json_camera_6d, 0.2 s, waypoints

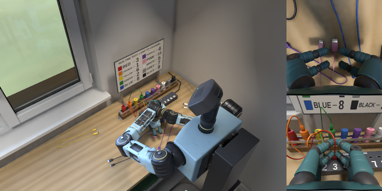R 55 58 1661, -57 -37 73, 80 -43 41, 0, tips 18 -3 132, 19 8 132, -19 9 132, -19 -7 131. L 73 238 1580, 2 72 69, -37 -64 67, 20, tips 19 18 109, 19 -18 109, -19 -18 109, -19 18 109. Base. Camera 1294, -2 -71 -70
{"right": {"position": [0.055, 0.058, 1.661], "rotation": [-0.163, -0.821, -0.547, 0.804, -0.432, 0.409], "gripper": 0.000, "thumb": [0.018, -0.003, 0.132], "index": [0.019, 0.008, 0.132], "middle": [-0.019, 0.009, 0.132], "ring": [-0.019, -0.007, 0.131]}, "left": {"position": [0.073, 0.238, 1.580], "rotation": [-0.927, 0.271, -0.259, -0.374, -0.640, 0.671], "gripper": 0.020, "thumb": [0.019, 0.018, 0.109], "index": [0.019, -0.018, 0.109], "middle": [-0.019, -0.018, 0.109], "ring": [-0.019, 0.018, 0.109]}, "base": [0.000, 0.000, 0.000]}

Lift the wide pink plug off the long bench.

{"right": {"position": [0.055, 0.059, 1.662], "rotation": [-0.166, -0.818, -0.550, 0.799, -0.439, 0.411], "gripper": 0.000, "thumb": [0.018, 0.010, 0.125], "index": [0.019, -0.012, 0.123], "middle": [-0.019, -0.009, 0.123], "ring": [-0.019, 0.009, 0.123]}, "left": {"position": [0.074, 0.255, 1.598], "rotation": [-0.933, 0.260, -0.248, -0.359, -0.653, 0.667], "gripper": 0.021, "thumb": [0.019, 0.018, 0.109], "index": [0.019, -0.019, 0.109], "middle": [-0.019, -0.018, 0.109], "ring": [-0.019, 0.017, 0.109]}, "base": [0.000, 0.000, 0.001]}
